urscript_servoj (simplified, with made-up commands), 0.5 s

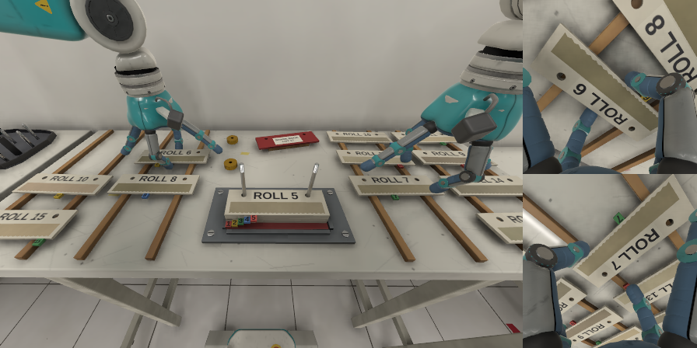R joints 87 65 -105 122 -97 60 -107, 369 -258 47, -1 0 -100, 100 1 -1, 56, tips 0 -35 123, 93 0 111, 0 35 123, -93 0 111. L joints 66 45 -75 97 -104 79 -114, 453 183 15, 0 0 -100, -100 -1 0, 43, tips 0 29 123, 96 0 109, 0 -28 124, -94 0 110. Torso joints 485. Base. Head 0 43. Camera 159 0 234, 73 0 -68, 0 -100 0
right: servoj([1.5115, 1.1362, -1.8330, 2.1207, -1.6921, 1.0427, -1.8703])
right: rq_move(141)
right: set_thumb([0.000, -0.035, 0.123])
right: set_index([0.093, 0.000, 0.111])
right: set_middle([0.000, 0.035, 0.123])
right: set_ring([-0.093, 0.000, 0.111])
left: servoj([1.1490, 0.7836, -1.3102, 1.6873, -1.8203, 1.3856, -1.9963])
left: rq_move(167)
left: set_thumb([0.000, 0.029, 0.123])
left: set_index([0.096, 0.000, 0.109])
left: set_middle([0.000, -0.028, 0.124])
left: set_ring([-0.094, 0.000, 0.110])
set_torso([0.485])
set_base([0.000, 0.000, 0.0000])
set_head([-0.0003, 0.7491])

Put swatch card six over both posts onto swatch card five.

right: rq_move(140)
right: set_index([0.097, 0.000, 0.108])
right: set_ring([-0.097, 0.000, 0.108])
left: servoj([1.2551, 0.7688, -1.2573, 1.8460, -1.7383, 1.5076, -1.8171])
left: rq_move(200)
left: set_thumb([0.000, 0.023, 0.121])
left: set_index([0.086, 0.000, 0.116])
left: set_middle([0.000, -0.019, 0.120])
left: set_ring([-0.088, 0.000, 0.116])
set_head([0.0007, 0.7490])
